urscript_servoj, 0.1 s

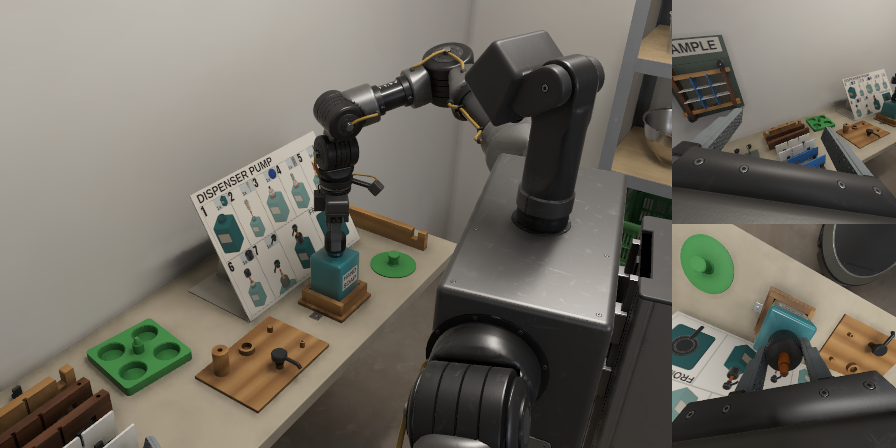R joints 107 56 -119 105 -74 5 111, 481 -427 945, 0 0 -100, -43 90 0, 45. L joints -12 47 55 139 -59 9 -116, 423 391 1168, 83 -56 -7, -54 -76 -36, 110. Torso joints 755. Camera 14 769 1758, 31 -80 -52, -93 -37 1
servoj([1.8624, 0.9834, -2.0692, 1.8279, -1.2846, 0.0948, 1.9417]) # right
rq_move(151) # right
servoj([-0.2052, 0.8265, 0.9575, 2.4197, -1.0319, 0.1488, -2.0331]) # left
rq_move(0) # left
set_torso([0.755])

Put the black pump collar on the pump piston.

servoj([1.8529, 0.9876, -2.0512, 1.8293, -1.2945, 0.0900, 2.4817]) # right
rq_move(165) # right
servoj([-0.2053, 0.8267, 0.9584, 2.4198, -1.0320, 0.1494, -2.0324]) # left
